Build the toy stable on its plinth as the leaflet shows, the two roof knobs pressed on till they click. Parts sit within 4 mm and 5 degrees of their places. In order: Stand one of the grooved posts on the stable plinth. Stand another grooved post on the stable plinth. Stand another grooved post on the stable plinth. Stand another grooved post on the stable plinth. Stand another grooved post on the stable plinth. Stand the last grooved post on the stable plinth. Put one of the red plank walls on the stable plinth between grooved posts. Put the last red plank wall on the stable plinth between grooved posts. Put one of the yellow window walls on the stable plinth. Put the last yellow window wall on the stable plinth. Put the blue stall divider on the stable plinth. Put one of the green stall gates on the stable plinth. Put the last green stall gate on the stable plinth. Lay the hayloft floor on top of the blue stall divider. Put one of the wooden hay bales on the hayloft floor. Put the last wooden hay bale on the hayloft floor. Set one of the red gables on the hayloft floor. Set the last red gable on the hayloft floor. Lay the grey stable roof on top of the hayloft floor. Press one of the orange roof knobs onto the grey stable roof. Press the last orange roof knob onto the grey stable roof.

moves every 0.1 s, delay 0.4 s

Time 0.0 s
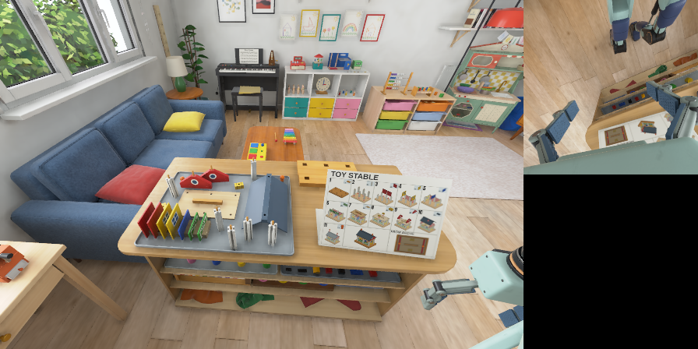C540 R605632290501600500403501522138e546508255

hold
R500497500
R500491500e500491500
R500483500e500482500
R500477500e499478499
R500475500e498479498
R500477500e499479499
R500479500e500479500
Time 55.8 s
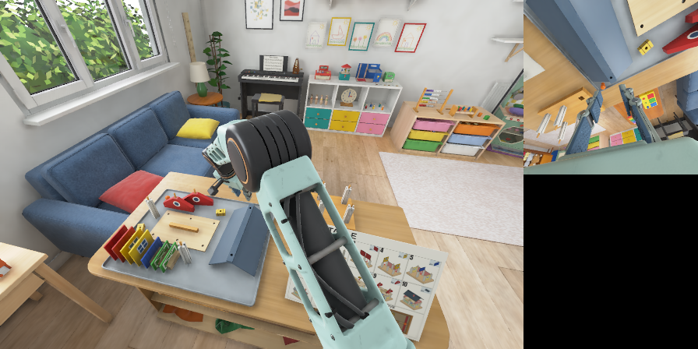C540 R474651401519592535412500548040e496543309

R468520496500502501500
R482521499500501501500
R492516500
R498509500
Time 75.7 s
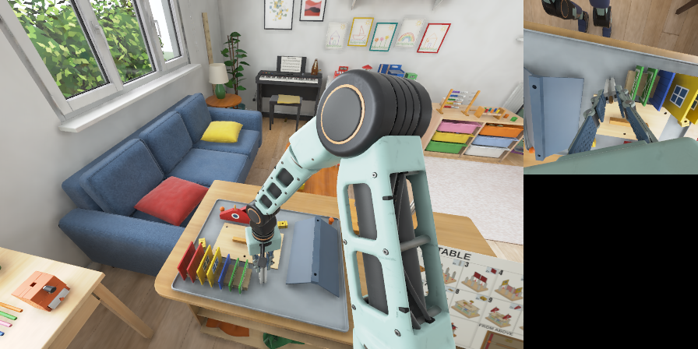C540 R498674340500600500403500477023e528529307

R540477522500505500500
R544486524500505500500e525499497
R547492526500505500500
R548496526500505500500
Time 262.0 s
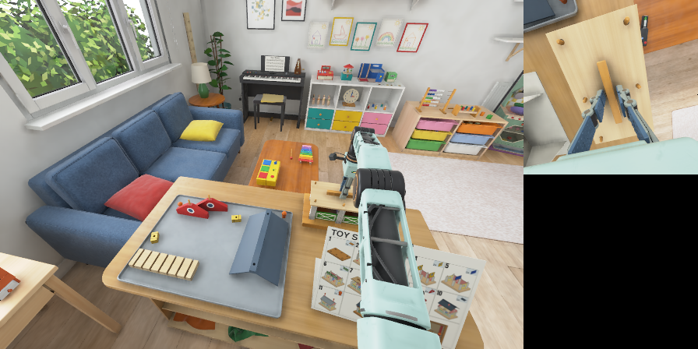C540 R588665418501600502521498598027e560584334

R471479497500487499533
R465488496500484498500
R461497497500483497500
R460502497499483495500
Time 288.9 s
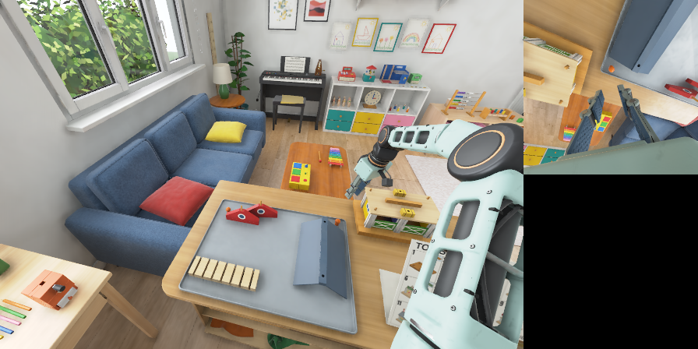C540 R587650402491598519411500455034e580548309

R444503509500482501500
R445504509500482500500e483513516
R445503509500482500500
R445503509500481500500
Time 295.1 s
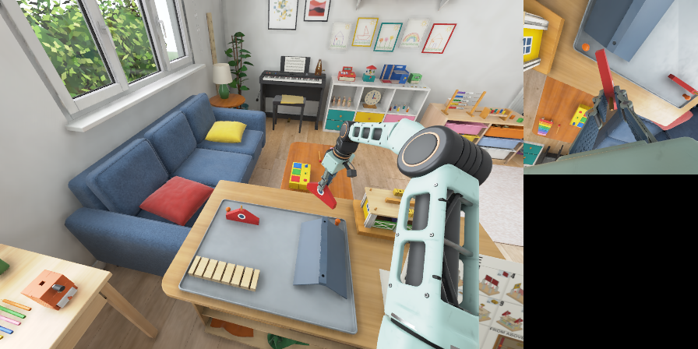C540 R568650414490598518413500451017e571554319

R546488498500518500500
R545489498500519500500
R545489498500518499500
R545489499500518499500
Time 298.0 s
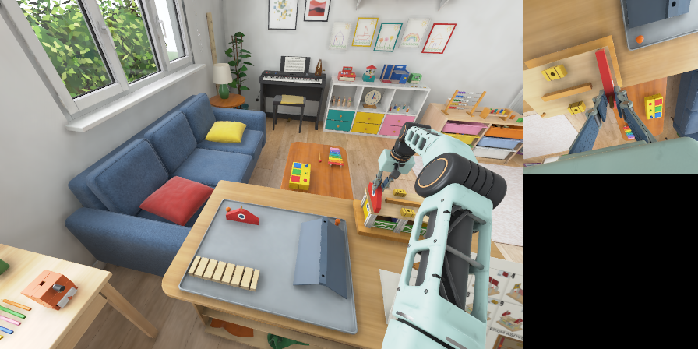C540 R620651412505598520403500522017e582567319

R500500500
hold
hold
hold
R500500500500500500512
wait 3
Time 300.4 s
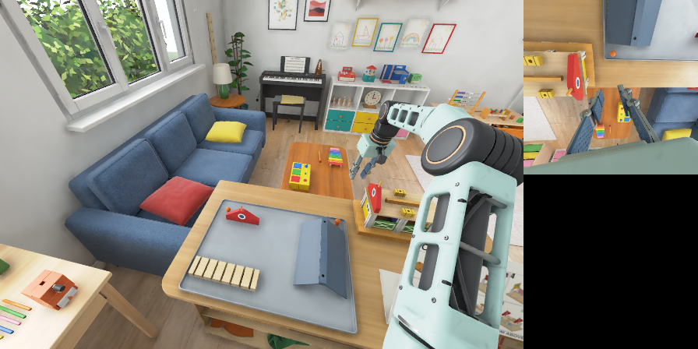C540 R591634411498598521400500491034e573547313

R447509499500484501500e490500505
R447509499500484500500e488502507
R447510499500483500500e486504508
R447509499500483501500e485505509
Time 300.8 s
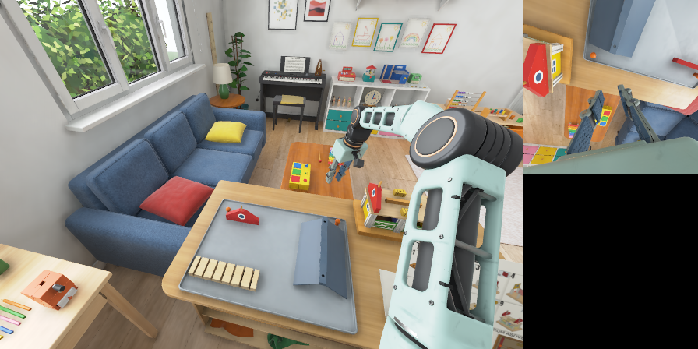C540 R567638411493598519406500466034e567544314

R447509499500484501500e485507510
R448509499500484500500
R447509499500484500500
R447509499500484500500
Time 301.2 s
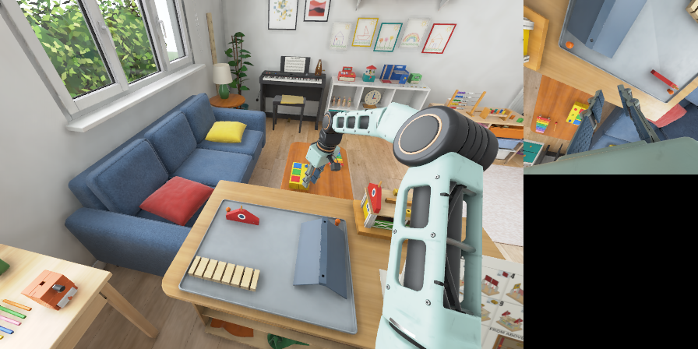C540 R544642411489598517418500443034e561545317

R447509499500483501500
R447509498500483501500
R448510499500484500500
R447511499501484500500
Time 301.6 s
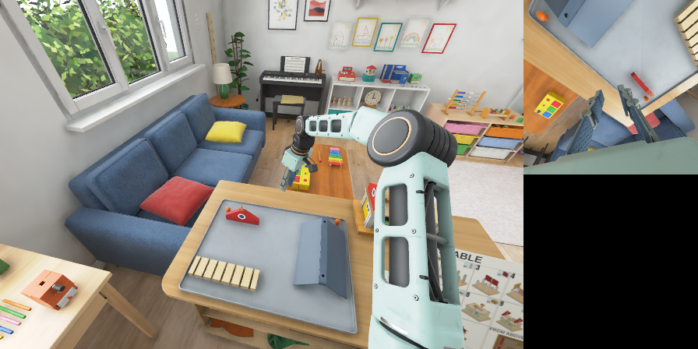C540 R520646410485598513434500425034e554549322

R450516499501485501500
R455523499500486501500
R465528500500489500500
R478530500501493500500
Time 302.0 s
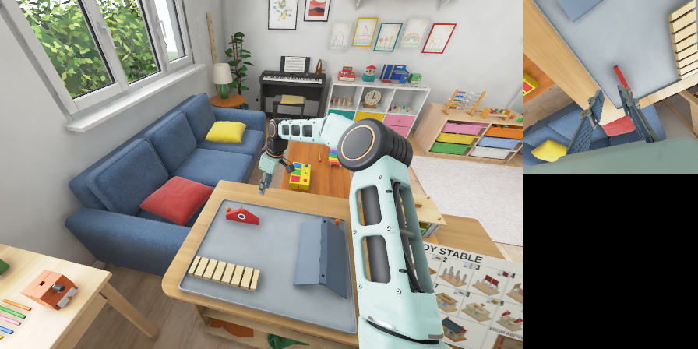C540 R497650410482598509455500411034e543555328

R490526500
R497518500
R500511500
hold
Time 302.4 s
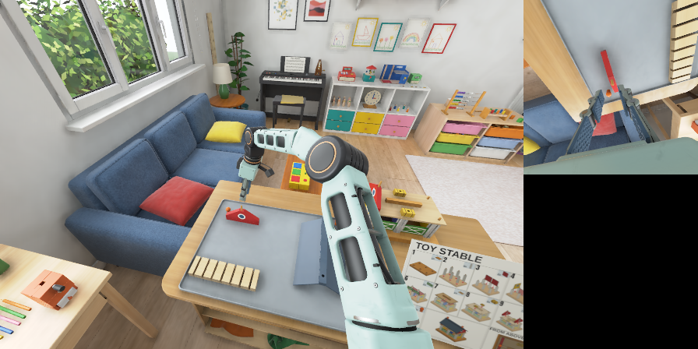C540 R478660410480598504475499403034e532567333

hold
hold
R500506500
R501513501
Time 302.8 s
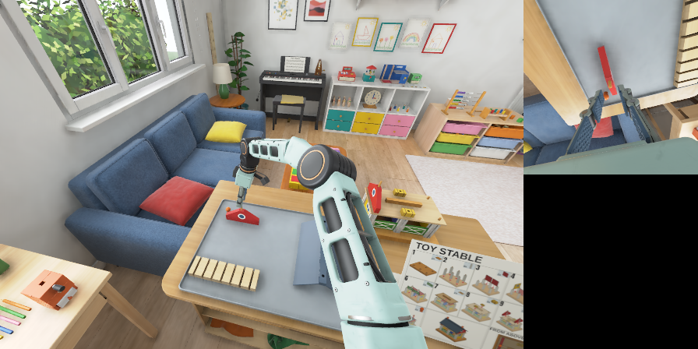C540 R475668410480598505477500403034e529571334

R501521500
R500525500
R499526500
R500524500
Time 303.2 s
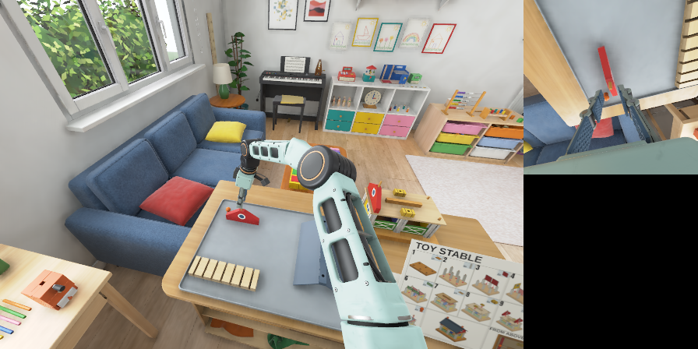C540 R475670410480598505477500403034e530572335

R500518500
R500512500
R500506500
hold
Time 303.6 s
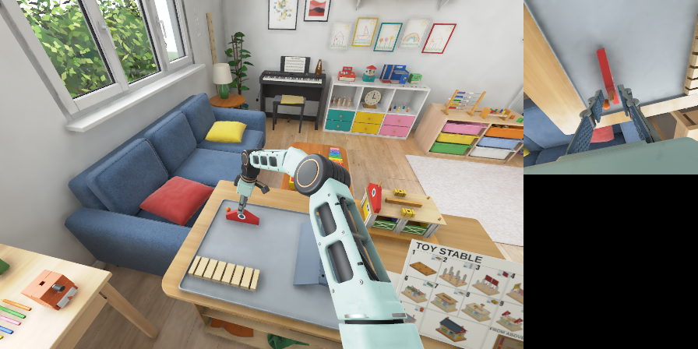C540 R475681410480598505477500403034e529578336

hold
R500499500500500500475
hold
hold
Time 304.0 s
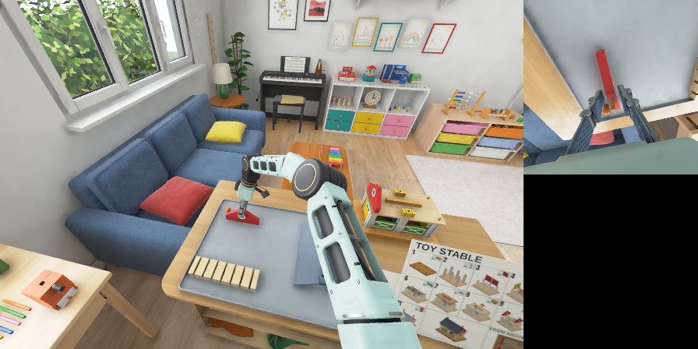C540 R475686410480598505477500403034e528582337

hold
hold
hold
hold
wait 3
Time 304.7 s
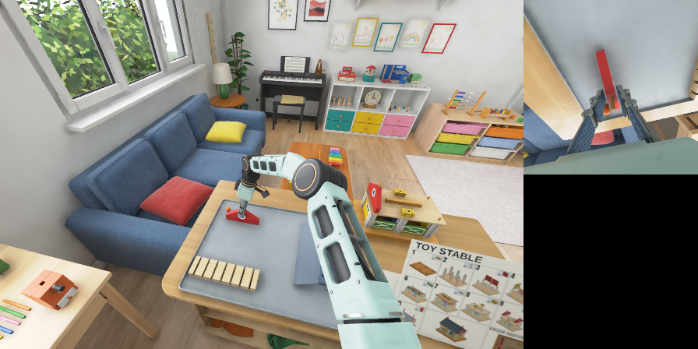C540 R475685410480598505477500403023e528581337

hold
hold
R500493500
R501483500
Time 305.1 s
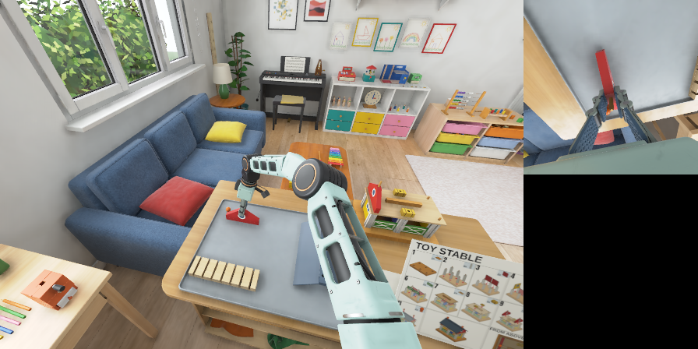C540 R475685410480598505477500403017e528581337

R507469501500503500500e511480496
R516459500499505500500
R528456501499509500500
R536460501500512500500
R543467502500514500500
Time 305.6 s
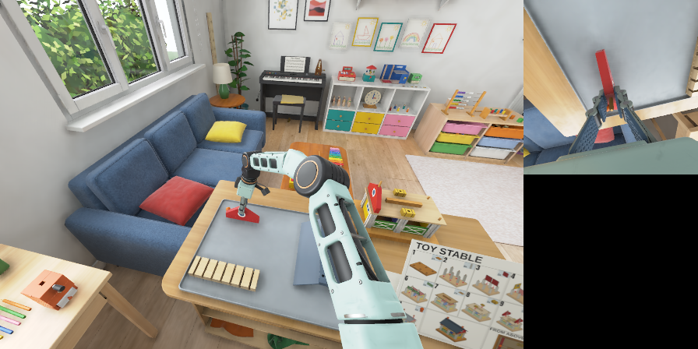C540 R476680410480598505476500403017e529579336

R547471502499516500500
R550476502499517500500
R551479502499517500500
R552480502499518500500
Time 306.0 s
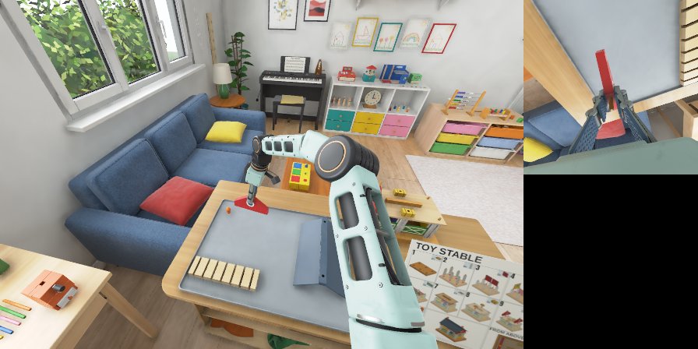C540 R489663410481598509462501408017e537565332

R552480502500518500500
R551480502500518500500
R552480502500518499500
R552480502499518499500
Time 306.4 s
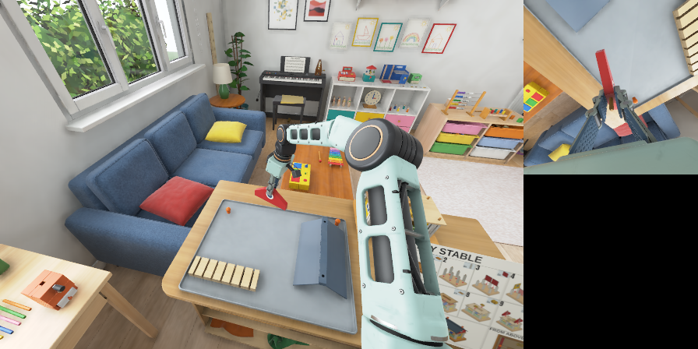C540 R511653411483598512439500420017e548554326

R552480501499517500500
R552480502500517500500
R552480502500518499500e514495490
R551480502500518499500
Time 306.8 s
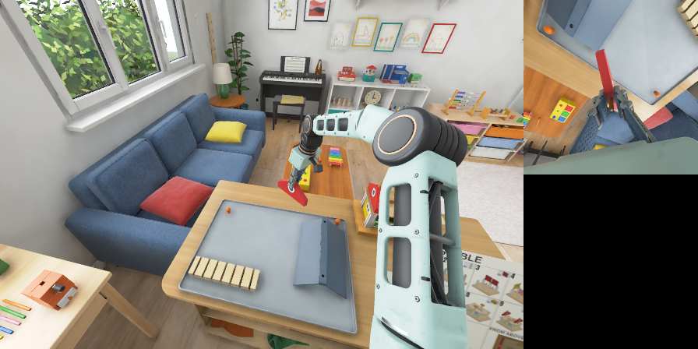C540 R533644412487598517420500440017e556546320

R551480502500517500500
R552480502500517500500
R553481502500518499500
R551481502500518499500
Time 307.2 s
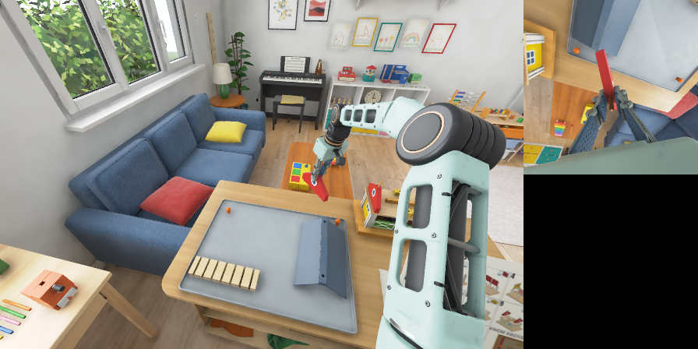C540 R556635412492598519407500464017e562543315

R551480502500518500500
R550482501500517500500
R549485501500517499500
R540495502500514499500
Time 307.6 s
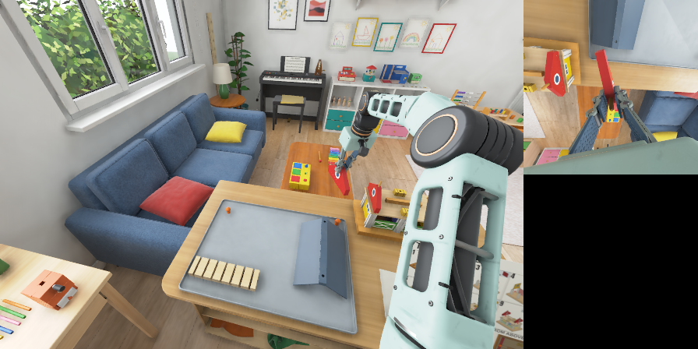C540 R579626413498598520401500490017e567543313

R530505502500510499500
R516511501501506499500
R506510500
R501505500
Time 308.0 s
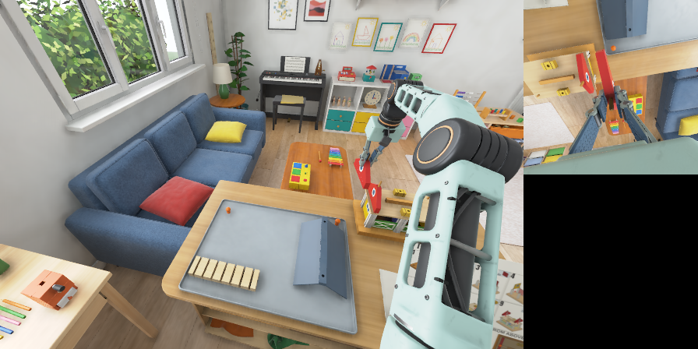C540 R600619413503598520401499515017e571549315

hold
hold
hold
hold
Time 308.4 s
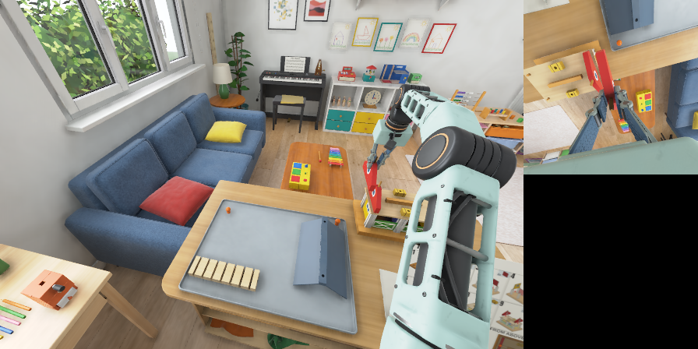C540 R606623414505598521403500523017e574553317

B500498500
B500494500
B500490500
B500486500
B500481500
B500478500
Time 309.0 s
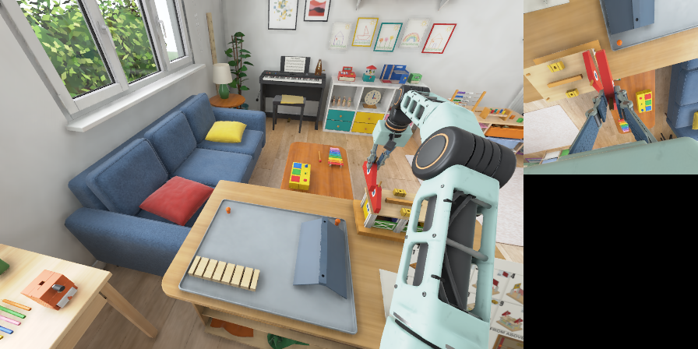C540 R606623414505598521403500522017e574553317

B501475500
B501472500
B500469501
B500467501
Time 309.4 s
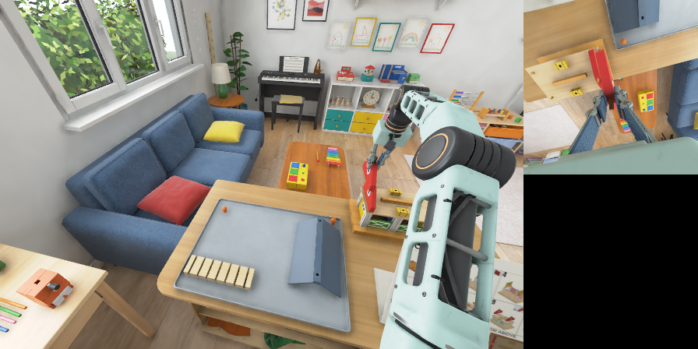C540 R606623414505598521403500522017e574553317

B500465500
B501463500
B501463500
B500462500
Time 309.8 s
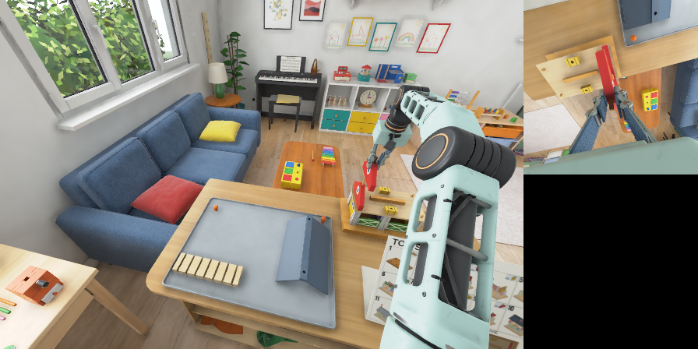C540 R606624414505598520403500522017e574553317

B500462500
B500463500
B501464500
B501465501
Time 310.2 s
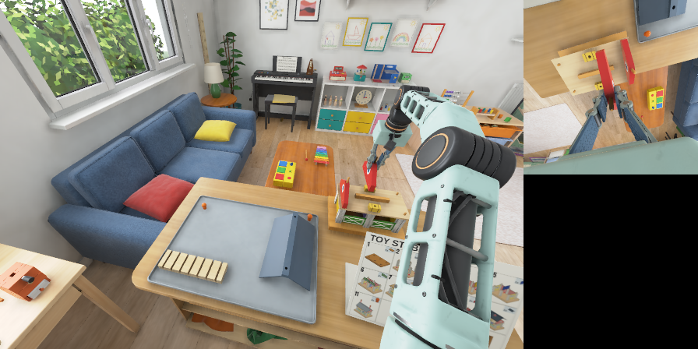C540 R606624414505598521403500522017e573553317

B500467501
B500469500
B500472500
B501475500
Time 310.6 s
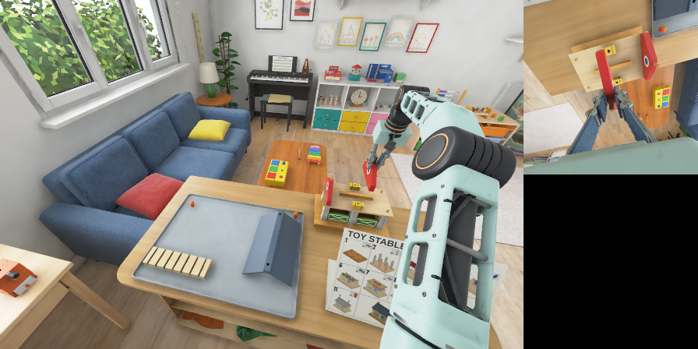C540 R606624414505598521403500522017e574553317

B500479500
B500482500
B500486500
B500490500
